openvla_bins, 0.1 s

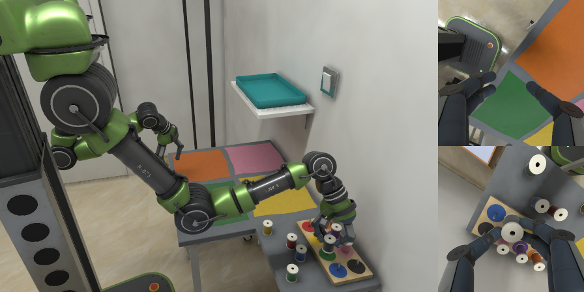R 319 266 836, 2 87 50, -76 -31 57, 23, tips 0 -20 145, 12 21 146, -12 19 146. L -198 58 1211, 3 87 50, 71 -37 60, 46, tips 0 32 146, 12 -31 147, -12 -31 147. Base. Camera 777, -3 -87 -50

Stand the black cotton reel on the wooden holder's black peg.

142 129 126 127 131 131 17 128 128 128 128 128 128 128 128 128 128 128 128 128 128 128 94 128 128 128 128 128 128 128 128 128 128 128 128
